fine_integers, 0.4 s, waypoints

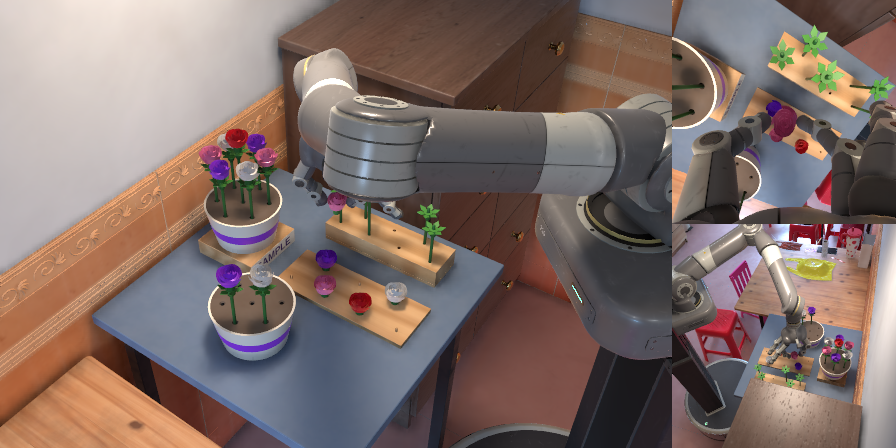R 412 -361 963, -9 -18 -98, -96 29 3, 34, tips 0 -30 175, 30 114 165, 0 27 177, -30 114 166. Base. Camera 574 713 1827, -11 -75 -65, -99 15 0
41163,-36052,96340,17654,-23805,1333,3381,0,-2965,17536,3034,11399,16548,0,2745,17746,-3034,11367,16578,0,0,0

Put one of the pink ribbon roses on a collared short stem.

35012,-42766,102114,17512,-23808,1311,1731,0,-2473,17449,3034,11293,16664,0,1947,17593,-3034,11604,16426,-4,-1,2
